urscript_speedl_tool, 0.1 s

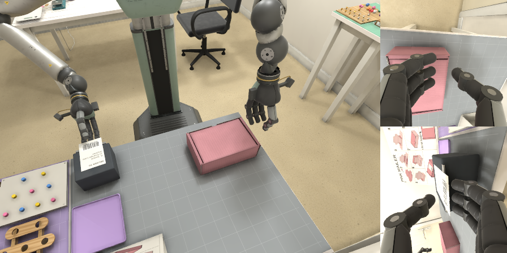R -367 600 456, 36 27 -89, -11 96 25, 26, tips 0 -22 145, 23 21 147, 0 21 147, -23 21 147. L 217 532 459, 7 98 -20, 34 -21 -92, 24, tips 0 22 145, 23 -20 147, 0 -20 146, -23 -21 147. Base. Camera 686, -2 77 64, 100 2 0

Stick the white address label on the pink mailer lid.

speedl(in_tool([0.000, 0.000, 0.000, 0.00, 0.00, 0.00]), a=5) # right
rq_move(214) # right
set_thumb([0.000, 0.044, -0.001]) # right
set_index([0.000, -0.040, 0.000]) # right
set_middle([0.000, -0.040, 0.000]) # right
set_ring([0.000, -0.040, 0.000]) # right
speedl(in_tool([0.000, 0.000, 0.000, 0.00, 0.00, 0.00]), a=5) # left
rq_move(205) # left
set_thumb([0.000, 0.000, 0.000]) # left
set_index([0.000, 0.000, 0.000]) # left
set_middle([0.000, 0.000, 0.000]) # left
set_ring([0.000, 0.000, 0.000]) # left
set_base([0.000, 0.000, 0.00])
